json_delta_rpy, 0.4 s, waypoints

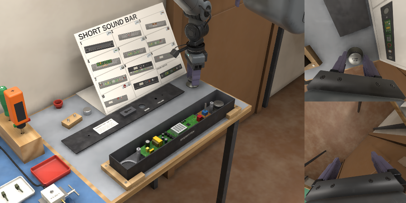R 580 -330 237, 0 0 -100, 35 94 0, 94. L 457 5 28, 0 0 -100, 97 -23 0, 49. Base. Camera -614 724 835, 73 -37 -58, -45 -89 0

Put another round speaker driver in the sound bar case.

{"left": {"position": {"x": -0.1, "y": 0.1, "z": 0.2}, "rotation": {"roll": -0.1, "pitch": -0.1, "yaw": 0.1}, "grip": 0.12}, "base": {"forward": -0.3, "left": 0.0, "turn_left": 0.0}}
